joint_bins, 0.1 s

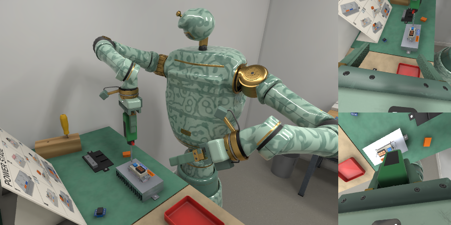R joints 117 22 -107 105 -101 91 70, 435 -63 237, 0 0 -100, -33 -94 0, 42. L joints 51 66 -38 105 -82 75 -97, 483 235 265, 20 -82 -54, -94 -1 -33, 110. Torso joints 331. Base. Camera 853 474 572, -71 -59 -38, -65 76 4

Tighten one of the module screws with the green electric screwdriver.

128 128 128 128 128 128 128 73 128 128 128 128 128 128 128 255 128 128 128 128
